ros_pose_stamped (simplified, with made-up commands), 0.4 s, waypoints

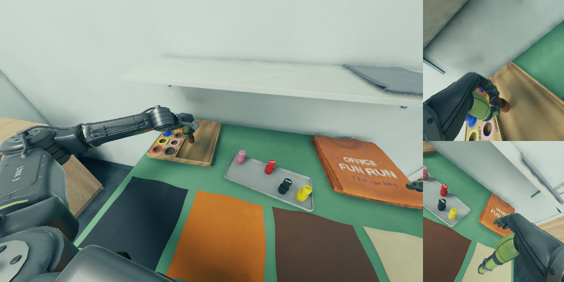R 342 -359 224, 0 0 -100, 100 0 0, 96, tips 15 -12 123, 21 106 124, 4 106 125, -13 107 122, -28 104 102. L 561 281 99, 25 0 -97, -97 -3 -25, 19, tips 15 -27 124, 24 -60 125, 7 -63 125, -10 -43 56, -22 -41 51. Base. Head 18 42. Camera 100 26 510, 71 23 -67, 31 -95 0
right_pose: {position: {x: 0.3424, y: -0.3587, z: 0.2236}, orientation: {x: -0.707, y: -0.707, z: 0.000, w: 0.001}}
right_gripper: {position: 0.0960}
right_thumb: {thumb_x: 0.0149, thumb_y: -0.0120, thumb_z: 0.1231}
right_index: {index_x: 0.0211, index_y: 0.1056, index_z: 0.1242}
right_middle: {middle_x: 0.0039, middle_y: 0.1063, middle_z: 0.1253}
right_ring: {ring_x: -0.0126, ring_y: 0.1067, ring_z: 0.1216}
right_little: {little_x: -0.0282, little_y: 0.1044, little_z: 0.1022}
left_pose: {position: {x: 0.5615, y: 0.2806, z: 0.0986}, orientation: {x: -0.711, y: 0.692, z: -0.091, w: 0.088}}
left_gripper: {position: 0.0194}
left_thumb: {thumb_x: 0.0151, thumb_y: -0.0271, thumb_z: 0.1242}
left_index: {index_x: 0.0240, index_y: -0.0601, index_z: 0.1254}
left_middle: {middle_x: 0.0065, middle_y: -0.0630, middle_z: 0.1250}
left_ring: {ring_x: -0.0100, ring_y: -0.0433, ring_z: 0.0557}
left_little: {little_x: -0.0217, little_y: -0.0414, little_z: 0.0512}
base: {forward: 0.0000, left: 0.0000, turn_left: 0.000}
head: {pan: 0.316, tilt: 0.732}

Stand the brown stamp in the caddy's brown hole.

right_pose: {position: {x: 0.3425, y: -0.3585, z: 0.2237}, orientation: {x: -0.707, y: -0.707, z: 0.000, w: 0.001}}
left_pose: {position: {x: 0.5857, y: 0.3419, z: 0.0975}, orientation: {x: -0.743, y: 0.658, z: -0.085, w: 0.090}}
left_gripper: {position: 0.0049}
left_thumb: {thumb_x: 0.0169, thumb_y: -0.0422, thumb_z: 0.1202}
left_index: {index_x: 0.0229, index_y: -0.0527, index_z: 0.1234}
left_middle: {middle_x: 0.0062, middle_y: -0.0571, middle_z: 0.1224}
left_ring: {ring_x: -0.0101, ring_y: -0.0436, ring_z: 0.0554}
left_little: {little_x: -0.0213, little_y: -0.0413, little_z: 0.0512}
base: {forward: 0.0001, left: 0.0000, turn_left: 0.000}
